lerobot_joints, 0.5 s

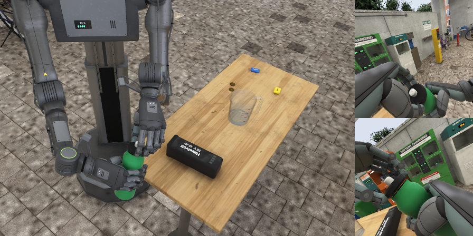R joints 49 -5 46 74 -65 -10, 723 155 164, -44 80 -41, 85 52 11, 17, tips 20 35 145, 24 73 146, 5 66 147, -14 74 144, -32 95 130. L joints 35 2 115 2 -94 29, 718 145 265, 30 -30 -91, -95 -21 -24, 53, tips 19 -20 148, 25 -92 149, 5 -90 149, -15 -83 145, -33 -86 130. Torso joints 887. Camera 1357 141 1042, -69 14 -71, 14 99 6
{"right_j1.pos": 49.4, "right_j2.pos": -5.1, "right_j3.pos": 46.4, "right_j4.pos": 74.2, "right_j5.pos": -65.4, "right_j6.pos": -9.8, "right_grip.pos": 15, "right_thumb_x.pos": 20.1, "right_thumb_y.pos": 35.0, "right_thumb_z.pos": 144.7, "right_index_x.pos": 24.5, "right_index_y.pos": 73.0, "right_index_z.pos": 145.7, "right_middle_x.pos": 5.1, "right_middle_y.pos": 66.2, "right_middle_z.pos": 146.7, "right_ring_x.pos": -14.3, "right_ring_y.pos": 74.4, "right_ring_z.pos": 144.0, "right_little_x.pos": -32.4, "right_little_y.pos": 94.7, "right_little_z.pos": 129.6, "left_j1.pos": 34.9, "left_j2.pos": 1.8, "left_j3.pos": 115.3, "left_j4.pos": 1.8, "left_j5.pos": -93.6, "left_j6.pos": 28.9, "left_grip.pos": 46, "left_thumb_x.pos": 19.2, "left_thumb_y.pos": -20.1, "left_thumb_z.pos": 147.7, "left_index_x.pos": 25.2, "left_index_y.pos": -91.5, "left_index_z.pos": 149.2, "left_middle_x.pos": 5.1, "left_middle_y.pos": -90.0, "left_middle_z.pos": 149.2, "left_ring_x.pos": -14.8, "left_ring_y.pos": -83.1, "left_ring_z.pos": 144.7, "left_little_x.pos": -33.2, "left_little_y.pos": -85.8, "left_little_z.pos": 129.7, "t1.pos": 887.5}

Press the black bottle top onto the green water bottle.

{"right_j1.pos": 49.2, "right_j2.pos": -5.1, "right_j3.pos": 46.9, "right_j4.pos": 73.6, "right_j5.pos": -65.4, "right_j6.pos": -9.6, "right_grip.pos": 2, "right_thumb_x.pos": 22.3, "right_thumb_y.pos": 74.1, "right_thumb_z.pos": 129.3, "right_index_x.pos": 24.3, "right_index_y.pos": 58.6, "right_index_z.pos": 141.7, "right_middle_x.pos": 5.4, "right_middle_y.pos": 58.6, "right_middle_z.pos": 143.7, "right_ring_x.pos": -14.0, "right_ring_y.pos": 71.0, "right_ring_z.pos": 143.2, "right_little_x.pos": -32.2, "right_little_y.pos": 91.0, "right_little_z.pos": 130.1, "left_j1.pos": 34.6, "left_j2.pos": 1.8, "left_j3.pos": 115.9, "left_j4.pos": 1.8, "left_j5.pos": -93.8, "left_j6.pos": 28.8, "left_grip.pos": 33, "left_thumb_x.pos": 23.1, "left_thumb_y.pos": -67.6, "left_thumb_z.pos": 131.8, "left_index_x.pos": 24.0, "left_index_y.pos": -62.4, "left_index_z.pos": 141.3, "left_middle_x.pos": 4.9, "left_middle_y.pos": -73.2, "left_middle_z.pos": 144.2, "left_ring_x.pos": -14.8, "left_ring_y.pos": -83.1, "left_ring_z.pos": 144.7, "left_little_x.pos": -33.1, "left_little_y.pos": -85.6, "left_little_z.pos": 129.7, "t1.pos": 887.6}
